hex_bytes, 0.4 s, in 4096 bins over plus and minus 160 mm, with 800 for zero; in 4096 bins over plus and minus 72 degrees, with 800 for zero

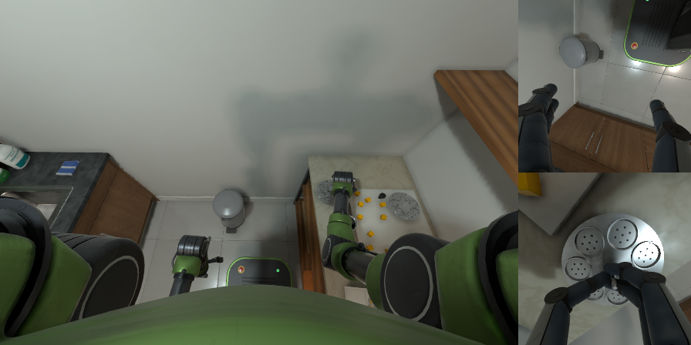R 407 936 427, -1 100 1, -65 0 -76, 0, tips 0 0 136, 12 7 141, -12 5 141. L -228 869 81, -8 96 28, 4 28 -96, 126, tips 0 75 145, 12 -74 147, -12 -74 147. Base. Camera 1791, 0 87 50, 100 0 0

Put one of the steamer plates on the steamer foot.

801806802800800800CDC8006F98608008C58458008E2844800800800800800800000800800800800800800800800800800800800
